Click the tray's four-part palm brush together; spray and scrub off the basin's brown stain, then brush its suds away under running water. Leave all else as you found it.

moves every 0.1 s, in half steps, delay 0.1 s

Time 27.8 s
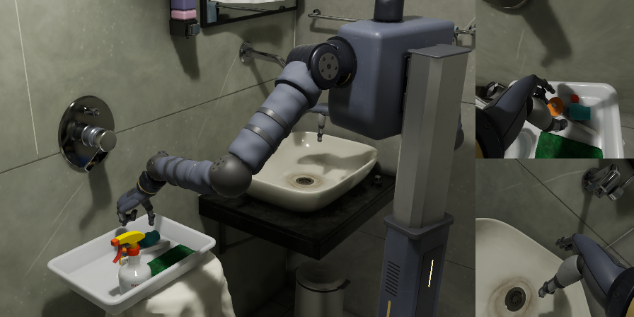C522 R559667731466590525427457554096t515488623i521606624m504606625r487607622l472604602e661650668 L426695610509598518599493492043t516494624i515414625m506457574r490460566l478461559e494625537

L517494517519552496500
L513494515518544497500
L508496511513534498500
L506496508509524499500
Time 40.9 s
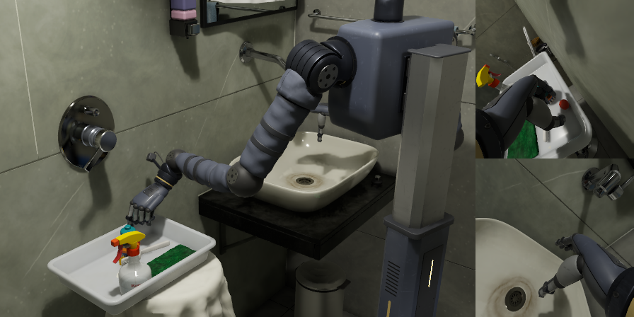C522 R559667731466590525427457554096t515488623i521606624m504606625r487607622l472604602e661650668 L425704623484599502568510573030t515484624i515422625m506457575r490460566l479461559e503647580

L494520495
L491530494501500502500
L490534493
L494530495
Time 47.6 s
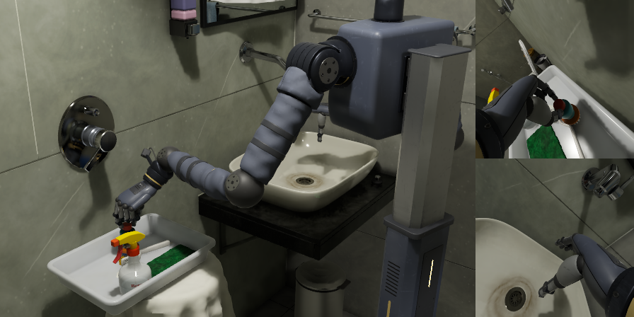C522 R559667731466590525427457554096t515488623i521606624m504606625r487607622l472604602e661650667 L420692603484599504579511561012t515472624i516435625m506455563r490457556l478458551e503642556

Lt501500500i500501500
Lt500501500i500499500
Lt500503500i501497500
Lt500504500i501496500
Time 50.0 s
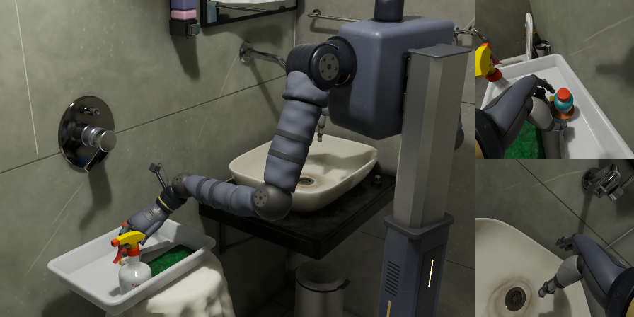C522 R559667731466590525427457554096t515488623i521606624m504606625r487607622l472604602e661650668 L423704601460586533564500577044t515494625i515413625m506456574r490459566l478461560e519649552

L493542508e493506525
L490526507
L492518506
L495514506
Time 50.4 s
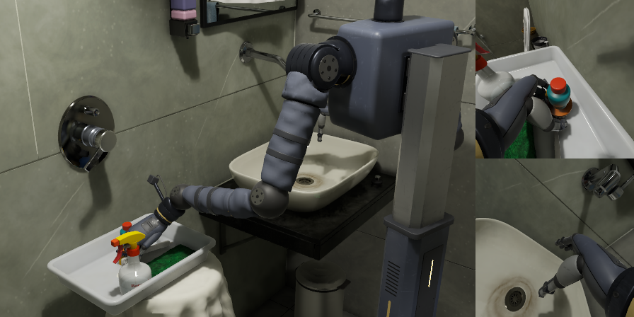C522 R559667731466590525427457554096t515488623i521606624m504606625r487607622l472604602e661650668 L422712603460586533564500577044t515494625i515413625m506456574r490459566l478461560e518650557

L498508504
L498504501
hold
hold
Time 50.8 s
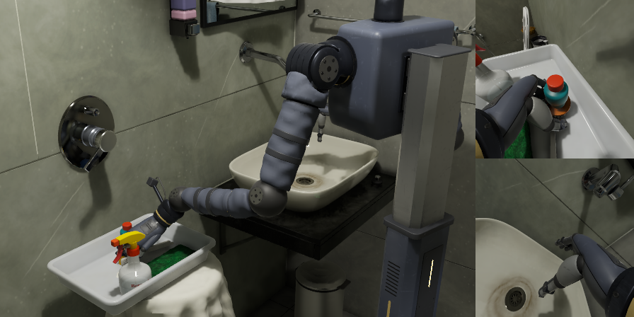C522 R559667731466590525427457554096t515488623i521606624m504606625r487607622l472604602e661650668 L421714603460586533564500577044t515494625i515413625m506456574r490459566l478461560e517650559

Lt500498500i500503500
Lt500493500i500508500m500500498r500500498l501499498
Lt500490500i500511500m500500497r500500497
Lt501488499i501511499m500500497r500500497l501499497
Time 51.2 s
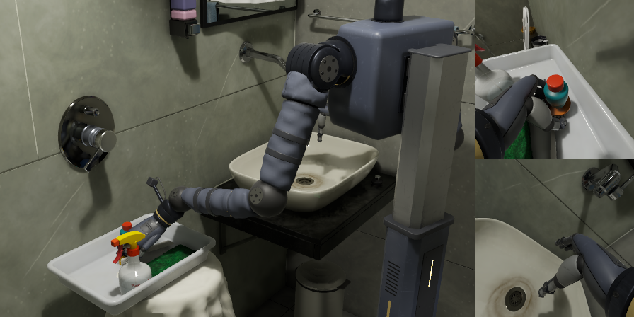C522 R559667731466590525427457554096t515488623i521606624m504606625r487607622l472604602e661650668 L421714603461586533564500577037t515489625i515419625m506456573r490459565l479461559e517650559

Lt501491499i501508499m500500497r500500497
Lt501490499i501509499m500500497r500500497l500500498
Lt500491499i500509499m500500497r500500497l500500498
Lt500489499i500512499m500500497r500500497l500500498
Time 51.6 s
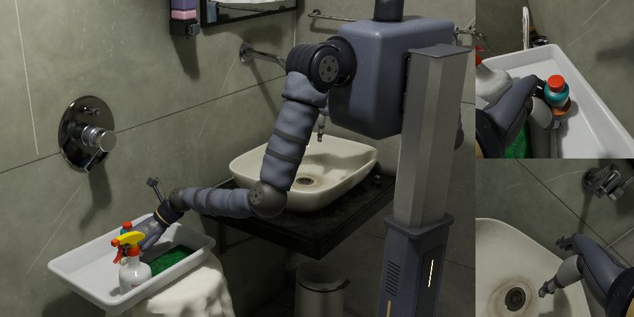C522 R559667731466590525427457554096t515488623i521606624m504606625r487607622l472604602e661650668 L421714603461586533564500577030t515485624i516423625m506456569r490459561l479460556e517650559

Lt501488499m500500497l500499498
Lm500500497r500499497l500499498
L500498500
L500494500m500499498r500499498l500499498
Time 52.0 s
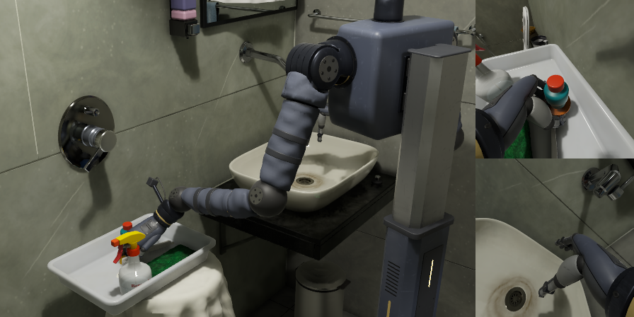C522 R559667731466590525427457554096t515488623i521606624m504606625r487607622l472604602e661650668 L421714603461586533564500577030t515484625i515423625m507456565r490459558l478459553e517650559

L500484500
L498472501
L500468500t500488498m500499499r500499499
L500468500
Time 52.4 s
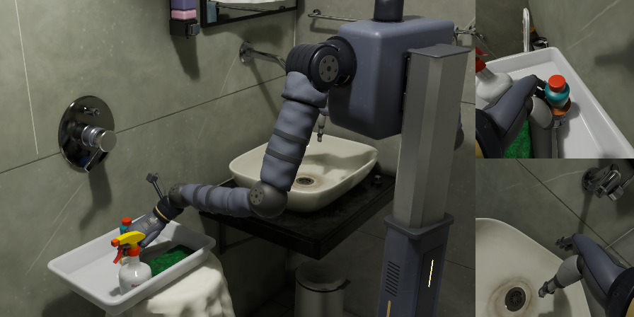C522 R559667731466590525427457554096t515488623i521606624m504606625r487607622l472604602e661650668 L421711603461586533564500577030t515484625i515423625m506455563r490458557l478458551e517650558

L499476498
L499484498
L500492500
L500496500
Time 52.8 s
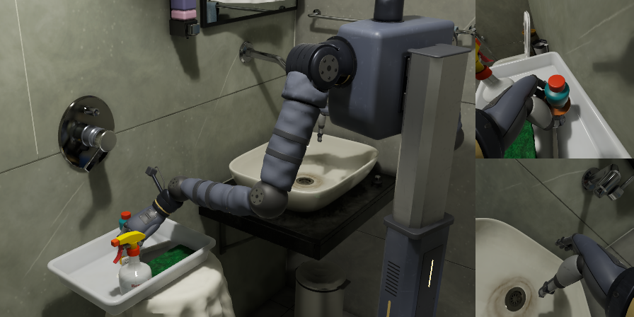C522 R559667731466590525427457554096t515488623i521606624m504606625r487607622l472604602e661650668 L421706603461586533564500577030t514484624i515423625m506454563r490458556l478458551e517649556

L500498500
hold
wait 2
L509482506503504500500
L521464512504512502500e508492470
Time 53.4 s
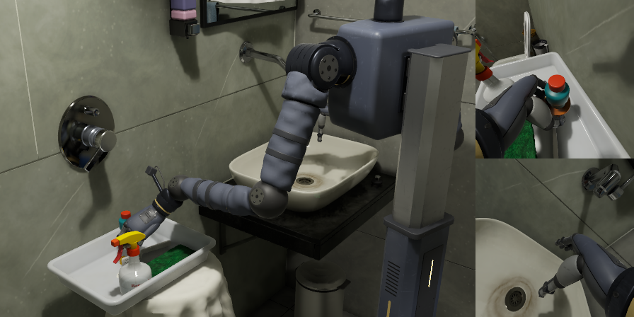C522 R559667731466590525427457554096t515488623i521606624m504606625r487607622l472604602e661650668 L421705603461586533564500577030t514484624i515423625m506454563r490458556l478458551e517649556

L534448522505518504500e511488457
L548444535505524504500e515488457
L559450551504530502500e516490464
L568460567503534500500e514492475
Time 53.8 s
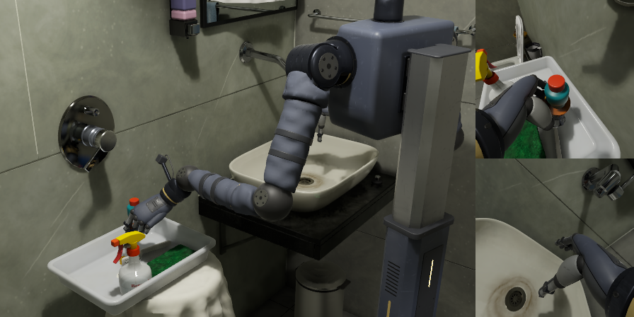C522 R559667731466590525427457554096t515488623i521606624m504606625r487607622l472604602e661650668 L428695608463584541573499568030t514484624i515423625m506454563r490458556l478458551e520647549

L577470578501536502500e509494486
L580474583500538500500e506496491
L581474584500538500500e500500497
L581474584502538499500e495500504
